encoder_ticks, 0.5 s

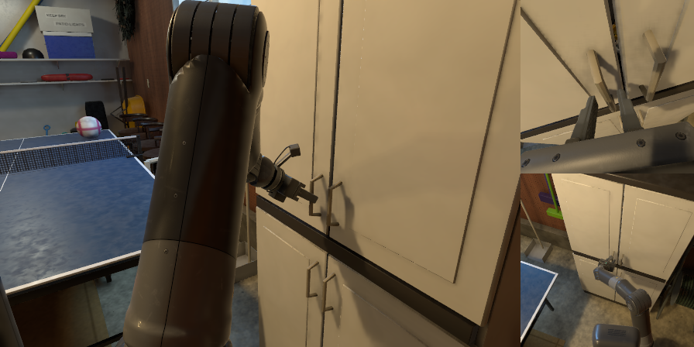R joints -37 21 17 110 -86 50 117, 562 386 1029, 84 -6 -54, -8 -100 0, 32. Camera 34 -214 1362, 50 80 -32, 85 -53 -2
1630,2292,2243,3297,1073,2613,3383,32

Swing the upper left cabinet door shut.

1588,2192,2287,3343,1171,2680,3340,70
